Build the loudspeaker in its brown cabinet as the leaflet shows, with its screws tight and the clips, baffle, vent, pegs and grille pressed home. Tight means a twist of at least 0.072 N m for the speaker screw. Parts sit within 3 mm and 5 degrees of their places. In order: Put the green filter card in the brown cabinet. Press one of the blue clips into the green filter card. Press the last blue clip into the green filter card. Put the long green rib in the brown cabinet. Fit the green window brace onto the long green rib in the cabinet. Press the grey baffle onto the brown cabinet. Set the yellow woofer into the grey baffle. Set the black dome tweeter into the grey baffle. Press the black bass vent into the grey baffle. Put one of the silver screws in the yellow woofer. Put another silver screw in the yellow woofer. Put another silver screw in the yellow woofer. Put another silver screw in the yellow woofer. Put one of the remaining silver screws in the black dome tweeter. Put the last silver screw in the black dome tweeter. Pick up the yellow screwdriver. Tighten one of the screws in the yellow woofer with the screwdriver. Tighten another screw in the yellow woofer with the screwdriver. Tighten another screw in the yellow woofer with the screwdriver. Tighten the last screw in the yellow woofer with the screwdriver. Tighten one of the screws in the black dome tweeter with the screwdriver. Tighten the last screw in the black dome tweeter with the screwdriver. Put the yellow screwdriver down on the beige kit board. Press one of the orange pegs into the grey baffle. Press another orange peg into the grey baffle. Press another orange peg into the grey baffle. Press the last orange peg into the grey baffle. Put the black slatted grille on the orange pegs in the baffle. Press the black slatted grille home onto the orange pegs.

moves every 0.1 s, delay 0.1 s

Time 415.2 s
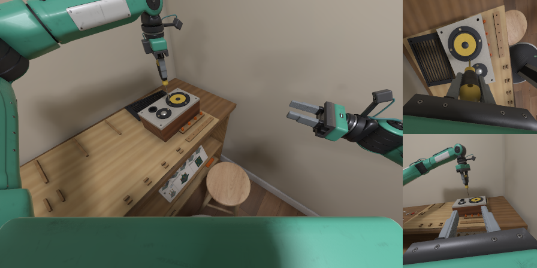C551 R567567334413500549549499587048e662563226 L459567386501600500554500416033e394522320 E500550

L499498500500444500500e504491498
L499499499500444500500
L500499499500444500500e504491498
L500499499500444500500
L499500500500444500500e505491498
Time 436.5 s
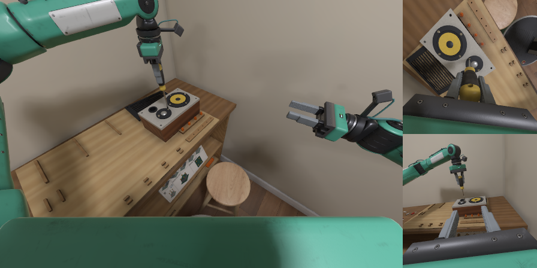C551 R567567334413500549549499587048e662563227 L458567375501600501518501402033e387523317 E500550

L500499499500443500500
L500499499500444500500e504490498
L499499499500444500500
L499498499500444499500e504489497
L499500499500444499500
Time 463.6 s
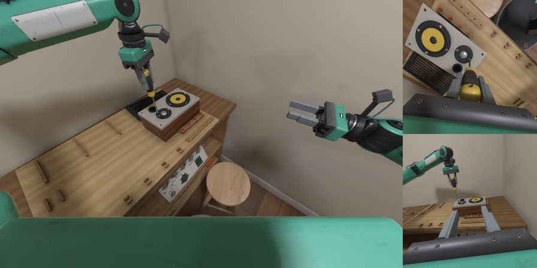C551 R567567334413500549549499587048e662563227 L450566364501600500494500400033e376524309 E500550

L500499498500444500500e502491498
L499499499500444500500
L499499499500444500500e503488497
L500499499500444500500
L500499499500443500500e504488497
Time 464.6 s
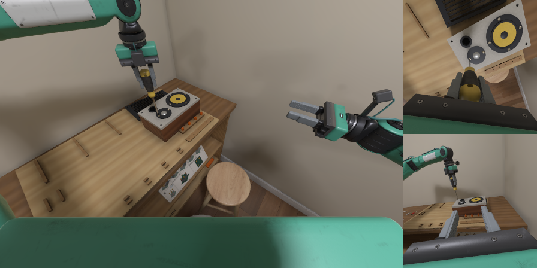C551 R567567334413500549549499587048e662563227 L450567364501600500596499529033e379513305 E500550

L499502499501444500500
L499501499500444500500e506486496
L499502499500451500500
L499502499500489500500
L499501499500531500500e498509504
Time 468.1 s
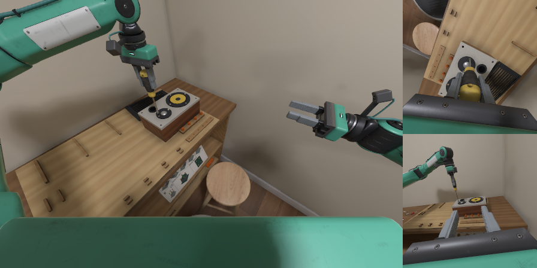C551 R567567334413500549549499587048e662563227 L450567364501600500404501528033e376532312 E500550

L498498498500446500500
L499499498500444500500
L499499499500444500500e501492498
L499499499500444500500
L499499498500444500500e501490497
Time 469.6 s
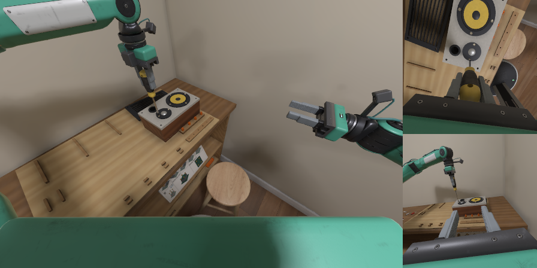C551 R567567334413500549549499587048e662563227 L450567364501600500592499460033e377518307 E500550

L500499499500444500500e505488497
L500500499500444500500
L499500499500444500500e504488496
L499501499500444500500
L499501499500444500500e505488496
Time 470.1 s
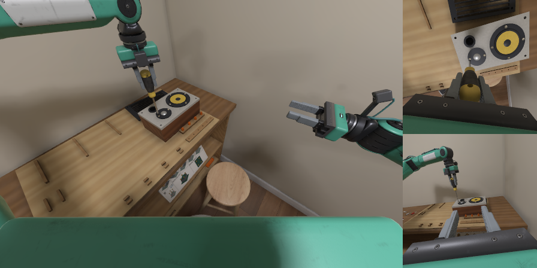C551 R567567334413500549549499587048e662563227 L450567364501600500582499557033e379512305 E500550

L499502499500444500500
L498502499500451500500
L499502499500489500500e502498500
L499501499500531500500
L499501499500554500500e496513506
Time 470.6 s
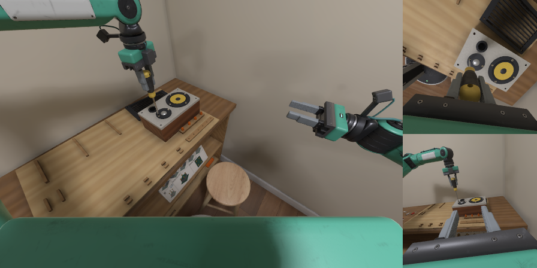C551 R567567334413500549549499587048e662563227 L450567364501600501537499593032e381507303 E500550

L499501499500558500500
L499501498500559499500e496514506
L499501498500559499500
L499501499500559500500
L499501499500559500500e497514506
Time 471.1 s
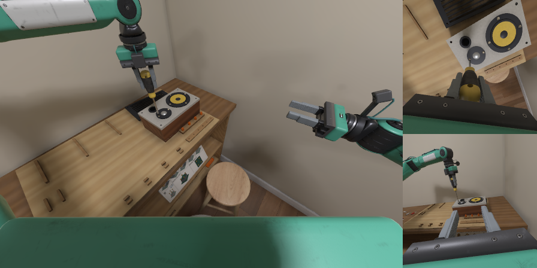C551 R567567334413500549549499587048e662563227 L450568364501600501599499517032e379513305 E500550

L498501499500559499500
L498501498500559499500e497512504
L499501499500559500500
L499501499500559500500e500511505
L499501499500559500500
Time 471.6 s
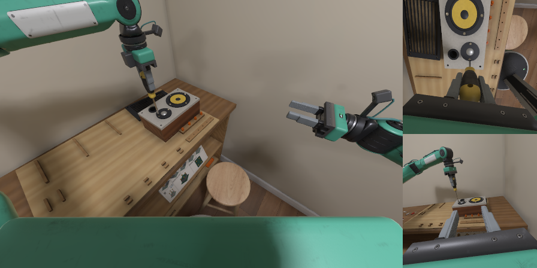C551 R567567334413500549549499587048e662563227 L450568364501600501564500423032e377520308 E500550

L499501499500559499500e498512504
L499501499500559499500
L499501499500559499500e499511504
L499501499500559499500
L499501499500559500500e500511504
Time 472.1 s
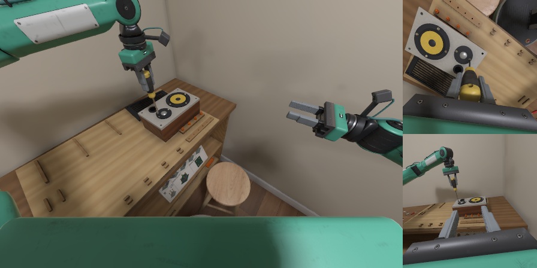C551 R567567334413500549549499587048e662563227 L450568364501600501466501406032e376525309 E500550

L499501499500559500500
L499501499500559499500e500510504
L499501500500559499500
L499501499500559499500e501509504
L500501499500559500500
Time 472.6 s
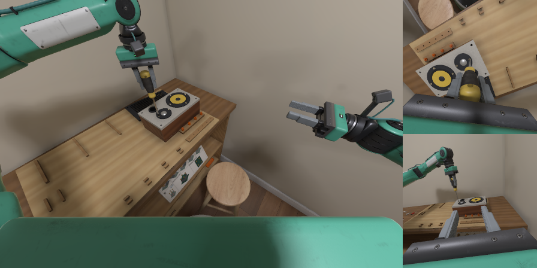C551 R567567334413500549549499587048e662563227 L450568364501600501402501482032e376530311 E500550

L500501499500556500500e501508503
L499501499500536499500
L499501499500515499500
L499501499
hold
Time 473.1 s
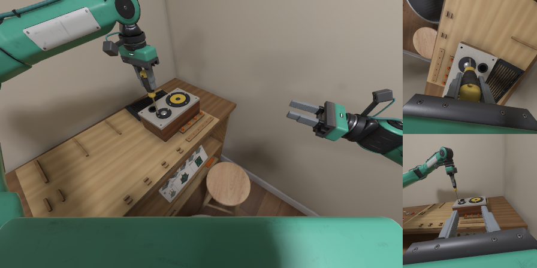C551 R567567334413500549549499587048e662563227 L450567364501600501410501543032e376532312 E500550

L499501499500500500500
L499498499500494500500
L499496499500485499500
L499496499500468499500
L499497498500453500500e500493498
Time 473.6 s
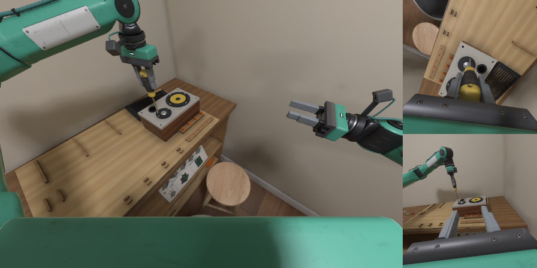C551 R567567334413500549549499587048e662563227 L450567364501600501404501528032e376531312 E500550

L499498498500446500500
L499499499500444500500e501491498
L499499499499444500500
L499499499500444500500e501490497
L499499498500444500500
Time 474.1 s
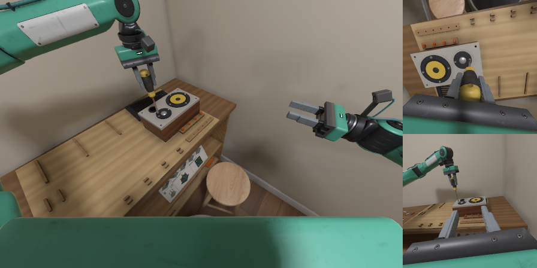C551 R567567334413500549549499587048e662563227 L450567364501600500423501436032e376528310 E500550

L499499498500444500500e501490497
L499499498500444500500
L500499499500444500500
L500499499500444500500e503491498
L499499499500444500500
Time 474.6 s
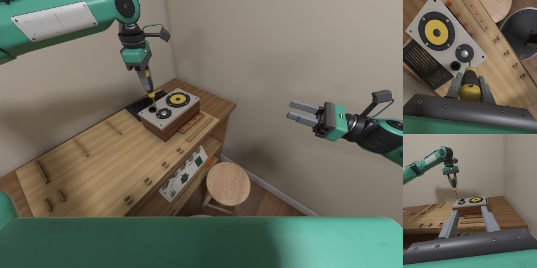C551 R567567334413500549549499587048e662563227 L450567364501600501503501400032e376524309 E500550

L499498498500444500500e503488496
L499499498500443500500
L500499499500443500500e503489497
L500499500500444499500
L499499500500444500500e503489497
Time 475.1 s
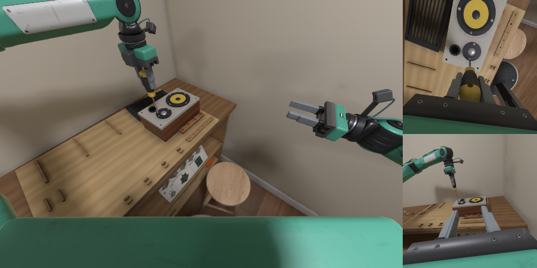C551 R567567334413500549549499587048e662563227 L450567364501600500592499460032e378517307 E500550

L499499499500444500500
L500499499500444500500e504488496
L499501499500444500500
L499501499500444500500e505488496
L499501499500444500500
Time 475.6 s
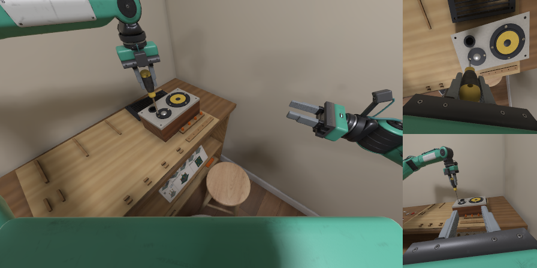C551 R567567334413500549549499587048e662563227 L450567364501600500588499548032e379512305 E500550

L499501499500444500500e506487496
L499502499500451500500
L499502499500489500500
L499501499500531500500e498509505
L499501499500553500500
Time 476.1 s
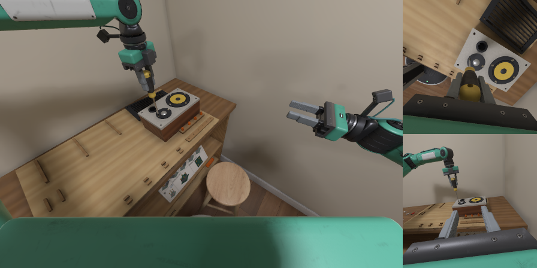C551 R567567334413500549549499587048e662563227 L450568364501600501537499593032e381507303 E500550

L499501499500558500500e495514506
L499501498500559499500
L499501498500559499500e496514505
L499501499500559500500
L499501499500560500500e497513505
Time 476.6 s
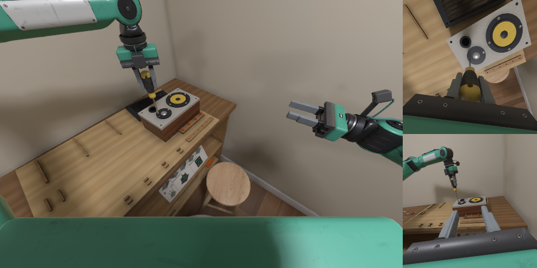C551 R567567334413500549549499587048e662563227 L451568364501600501599499517032e379513305 E500550

L499501499500560499500
L498501499500559499500e497512504
L498501499500559499500
L499501499500559499500
L499501499500559500500e499512505
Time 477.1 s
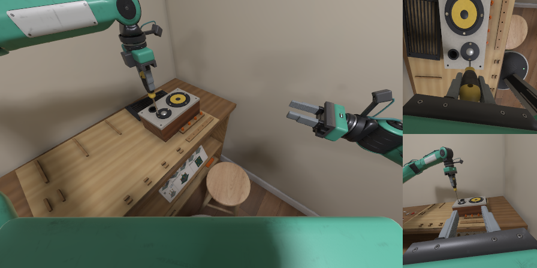C551 R567567334413500549549499587048e662563227 L450568364501600500564500423032e377519307 E500550

L499501499500559500500
L499501499500559499500e499511504
L499501499500559499500
L499501499500559499500e499511504
L499501499500559499500
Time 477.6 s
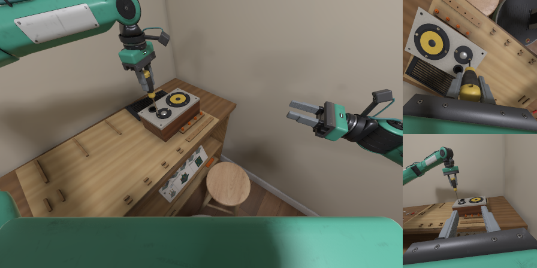C551 R567567334413500549549499587048e662563227 L450568364501600500466501406032e376524309 E500550

L499501499500559499500e499510503
L499501499500559500500
L499501499500559500500
L499501499500559500500e500511504
L499501499500559499500
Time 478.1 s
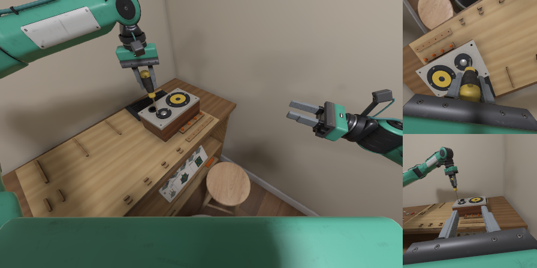C551 R567567334413500549549499587048e662563227 L450568364501600501402501482032e376530311 E500550

L499501499500555499500e501507503
L499501499500536500500
L499501499500515500500
hold
L499501499
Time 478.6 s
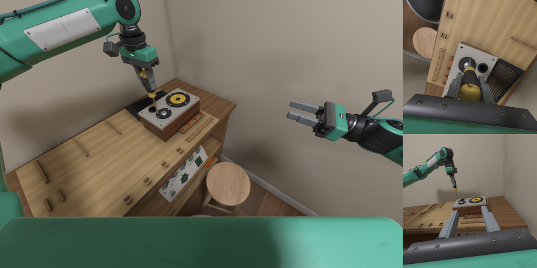C551 R567567334413500549549499587048e662563227 L450568364501600501410501543032e376532312 E500550

L499501499500500500500
L499498499500494500500
L499496499500485499500
L499496499500468499500
L499497498500453500500e501492498
L499498498500446500500
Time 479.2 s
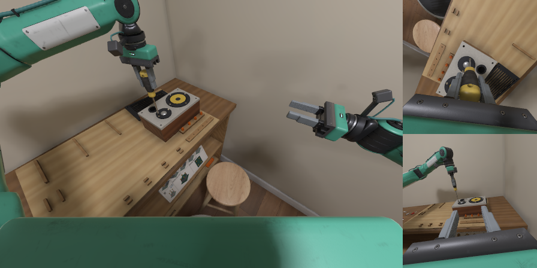C551 R567567334413500549549499587048e662563227 L450567364502600501402502520032e376531311 E500550

L499498498500444500500e501489497
L499499499499444500500
L499499499500444500500
L499500499500444500500e501492498
L499499498500444500500
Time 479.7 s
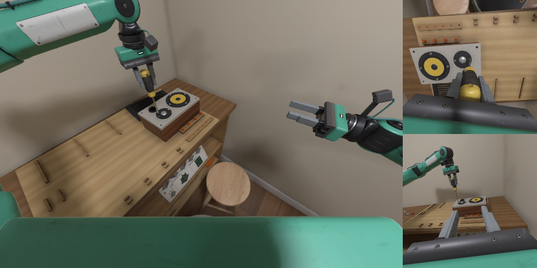C551 R567567334413500549549499587048e662563227 L450567364501600500430501429032e376527310 E500550

L499499498500444500500e502490497
L500499498500444500500
L500498499500444500500e503490498
L499499499500443500500
L499499499500444500500e502490497
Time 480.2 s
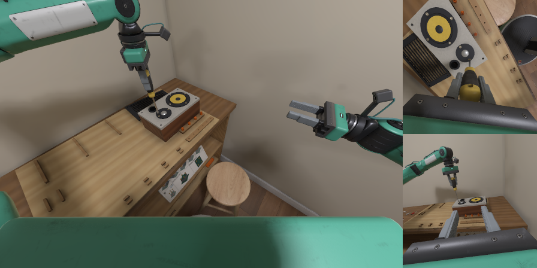C551 R567567334413500549549499587048e662563227 L450567364501600501514500401032e377522308 E500550

L499500499500444500500
L500498499500444500500e504489497
L500499499500444500500
L499498499500443500500e503488496
L499499499500443499500
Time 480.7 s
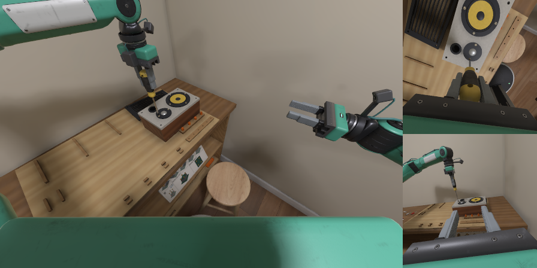C551 R567567334413500549549499587048e662563227 L450567364501600500595499469032e378516306 E500550

L499500499500444500500e504488496
L499501499500444500500
L500501499500444500500e505488496
L499501499501444500500
L499501499500444500500e506487496
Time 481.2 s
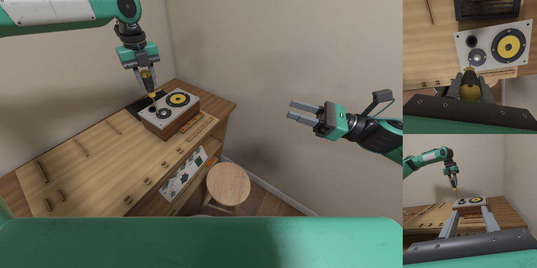C551 R567567334413500549549499587048e662563227 L450567364501600500576499565032e380510304 E500550

L499502499500451500500
L499502499500489500500
L499501499500531500500e498509505
L499501499500554500500
L499501499500559500500e496514507
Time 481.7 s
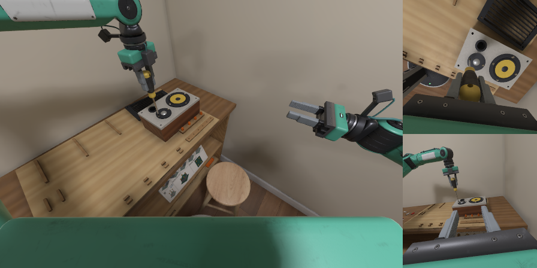C551 R567567334413500549549499587048e662563227 L450568364501600501545499589032e380508303 E500550

L499501499500559500500
L499501499500559499500e496514505
L498501499500559499500
L499501498500559499500
L499501498500558500500e497513505
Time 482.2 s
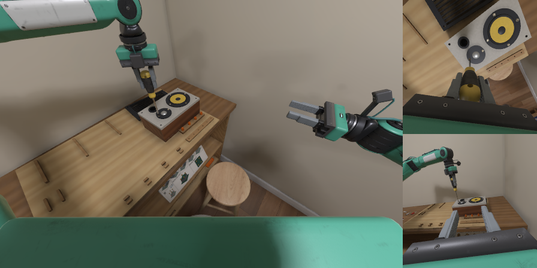C551 R567567334413500549549499587048e662563227 L450568364501600500600499506032e378514306 E500550

L499501499500559500500
L499501499500559499500e498511504
L498501499500559499500
L499501499500559499500
L499501499500559500500e499512505
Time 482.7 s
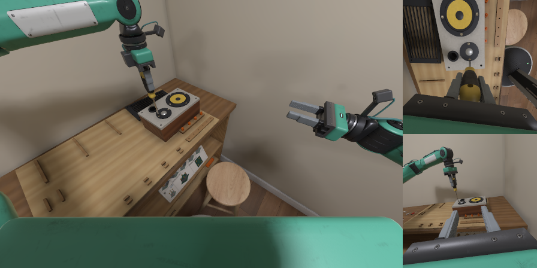C551 R567567334413500549549499587048e662563227 L450568364501600501555500417032e377520308 E500550

L499501499500559500500
L499501499500558499500e498510503
L499501499500558499500
L499501499500559499500e500510504
L499501499500559500500
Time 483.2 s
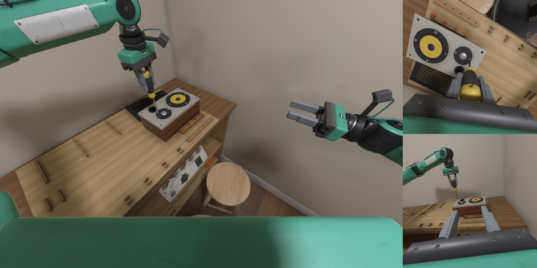C551 R567567334413500549549499587048e662563227 L450568364501600501457501410032e376525310 E500550

L499501499500559500500e500510504
L499501499500559499500
L499501499500559499500e501509504
L499501499500559500500
L500501499500555500500
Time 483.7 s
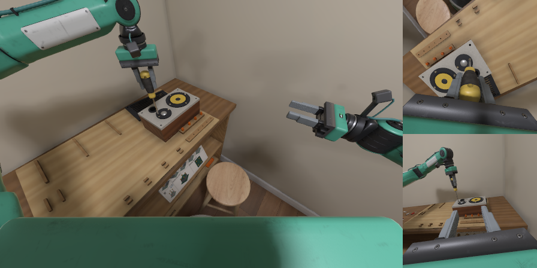C551 R567567334413500549549499587048e662563227 L450568364501600501400501493032e376530311 E500550

L499501499500535500500
L499501499499515499500
hold
L499501499500501500500
L499501499500500500500e501498500
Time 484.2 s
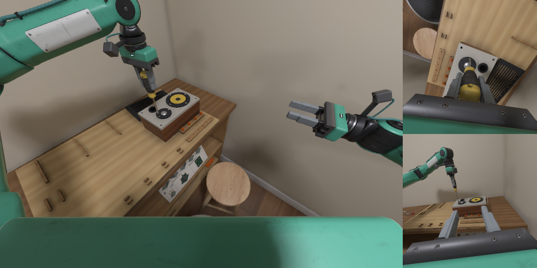C551 R567567334413500549549499587048e662563227 L450568364501600501410501543032e376533312 E500550

L499501499
hold
L499500499500499500500
L499498499500494500500
L499496499500485500500
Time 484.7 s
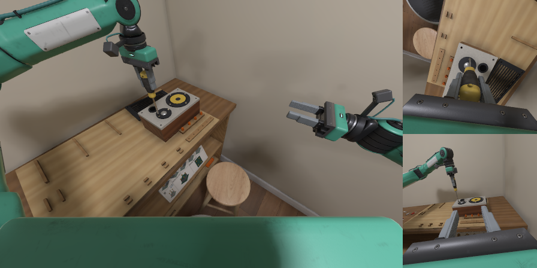C551 R567567334413500549549499587048e662563227 L450568364501600501410501543032e376532312 E500550

L499496498500468500500
L499497498500453500500e501491498
L499498498500446500500
L499498499500444500500
L499499499500444500500e500492497
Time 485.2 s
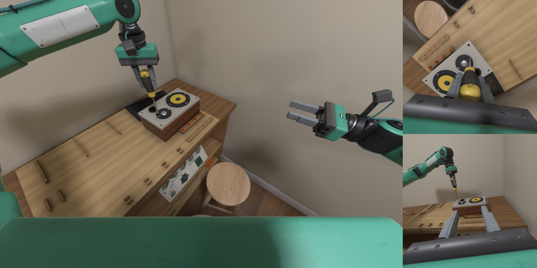C551 R567567334413500549549499587048e662563227 L450567364501600500402501482032e376529311 E500550

L499499499500444500500
L499499498500444500500e501491497
L499499498500444500500
L499499498500444500500e501491497
L500499499500444500500
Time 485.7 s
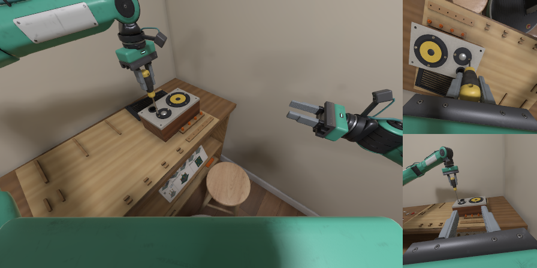C551 R567567334413500549549499587048e662563227 L450567364501600500464501407032e376525309 E500550

L500499499500444500500e503490498
L500499499500443500500
L500499498500443500500e502490497
L499499498500444500500
L499499499500444500500e503489497
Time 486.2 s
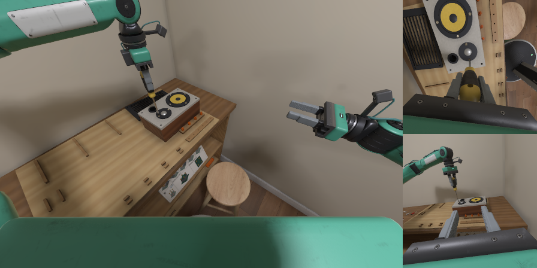C551 R567567334413500549549499587048e662563227 L450567364501600500561500420032e377520308 E500550

L499499499500444500500
L499499500500444500500e504488496
L499499499500444500500
L499499499500444500500e504488496
L500500499501444500500
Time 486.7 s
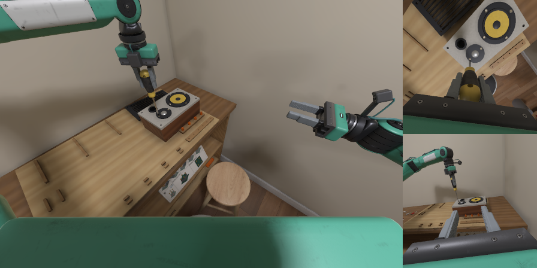C551 R567567334413500549549499587048e662563227 L450567364501600500600499509032e379514305 E500550

L500501499500444500500e505488497
L499501500500444500500
L498501500500443500500e506488496
L498502499500450500500
L499502498500487500500
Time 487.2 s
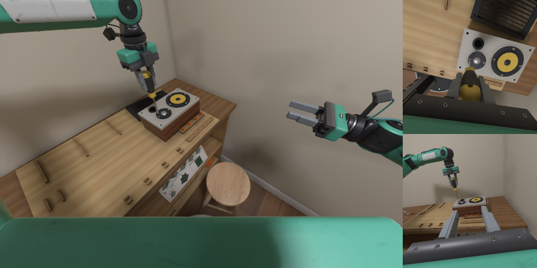C551 R567567334413500549549499587048e662563227 L450568364502600500544499590032e381508303 E500550

L499501498500527500500e499506504
L499501499500548500500
L499501499500552500500
L499501499500553500500e496513506
L499501499500553500500
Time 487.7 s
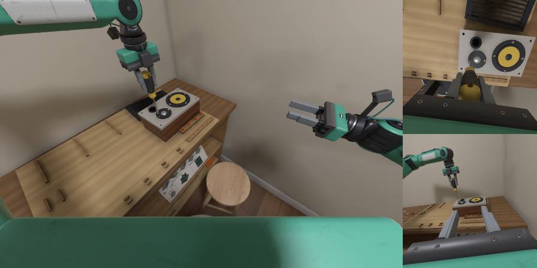C551 R567567334413500549549499587048e662563227 L450568364501600500572499569032e380510304 E500550

L499501498500553500500
L499501498500553499500e497512504
L499501499500553499500
L499501499500553499500
L499501499500553500500e498512505
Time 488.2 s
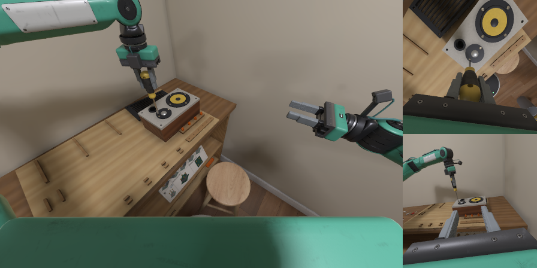C551 R567567334413500549549499587048e662563227 L450568364501600500600499492032e378516306 E500550

L499501499500553499500
L499501499500553499500e498510503
L499501499500553499500
L499501499500553499500
L499501499500550499500e498509503
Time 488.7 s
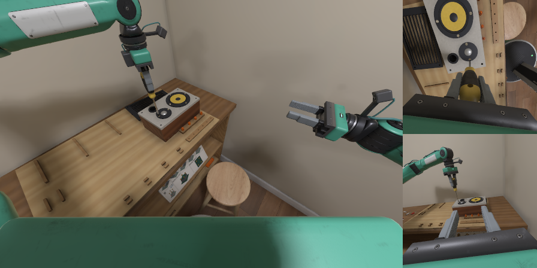C551 R567567334413500549549499587048e662563227 L450568364501600500545500411032e377521308 E500550

L499501498500533499500
L499501498500515500500
hold
hold
L499499499500497500500
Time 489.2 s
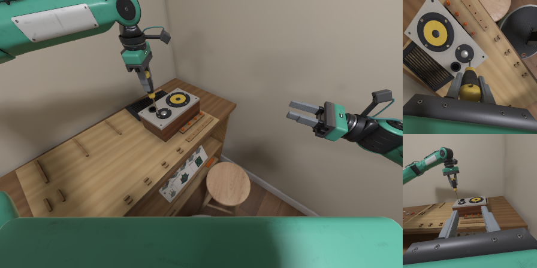C551 R567567334413500549549499587048e662563227 L450568364501600501500501400032e376523309 E500550

L499495499500493500500
L499488498500494500500
L500482498
L500480498
L499482499
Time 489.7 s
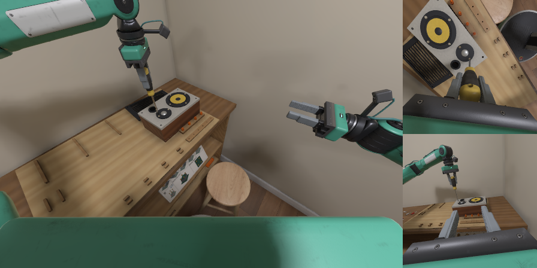C551 R567567334413500549549499587048e662563227 L450564364501600500507500400032e377521308 E500550

L499488500
hold
hold
hold
B500500503
B501500512
